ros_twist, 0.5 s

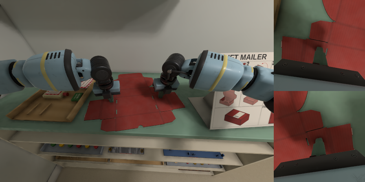R 611 -110 17, 21 5 -98, 17 -98 -1, 0. L 566 157 17, 20 4 -98, 18 -98 0, 0. Base. Camera 222 4 379, 76 4 -65, 5 -100 0

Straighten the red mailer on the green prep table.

right_twist: {linear: {x: -0.053, y: -0.042, z: 0.002}, angular: {x: 0.00, y: 0.01, z: -0.31}}
right_gripper: {position: 0.000}
left_twist: {linear: {x: 0.033, y: -0.034, z: 0.000}, angular: {x: -0.01, y: 0.01, z: -0.31}}
left_gripper: {position: 0.000}
cmd_vel: {linear: {x: 0.000, y: 0.000}, angular: {z: 0.000}}
